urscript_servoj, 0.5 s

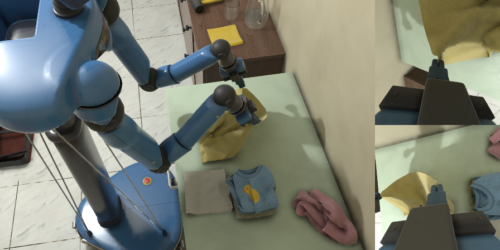R joints -19 14 120 -5 -101 15, 557 -72 1011, 54 10 -84, 5 -100 -8, 2. L joints -8 12 113 -3 -101 -86, 561 163 950, 40 0 -92, -91 5 -40, 2. Torso joints 685. Base. Camera 258 -890 2172, 4 58 -81, 99 -13 -5
servoj([-0.3291, 0.2372, 2.0937, -0.0839, -1.7556, 0.2646]) # right
rq_move(250) # right
servoj([-0.1352, 0.2158, 1.9637, -0.0562, -1.7697, -1.5057]) # left
rq_move(250) # left
set_torso([0.685])
set_base([0.000, 0.000, 0.0000])

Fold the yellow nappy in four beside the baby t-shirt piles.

servoj([-0.3903, 0.2470, 2.1572, -0.1861, -1.7004, 0.2981]) # right
rq_move(255) # right
servoj([-0.0405, 0.1925, 2.1815, -0.0278, -1.7350, -1.5646]) # left
rq_move(255) # left
set_base([0.000, 0.000, 0.0002])
